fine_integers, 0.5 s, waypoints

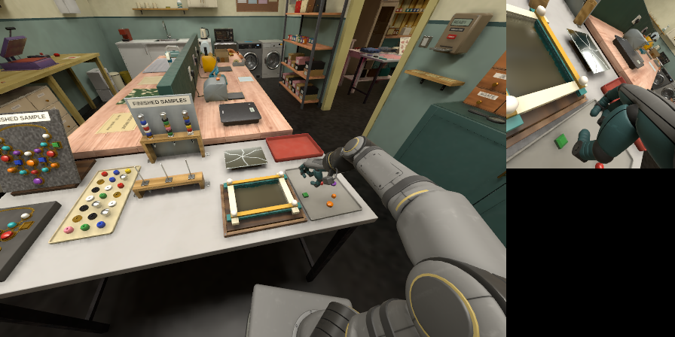R 467 36 95, 0 0 -100, 78 63 0, 13, tips 14 21 90, 14 58 92, 6 36 62. Base. Head 8 42. Camera 39 170 528, 73 10 -68, 14 -99 0
46710,3640,9537,-13560,-28315,7,1346,1403,2112,9047,1408,5813,9157,551,3622,6225,0,0,0,1400,7314

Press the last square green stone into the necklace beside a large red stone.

47737,2606,2701,-17733,-25919,-64,1421,1469,2119,9069,1384,5815,9149,552,3624,6237,-2,-8,-2,1396,7314
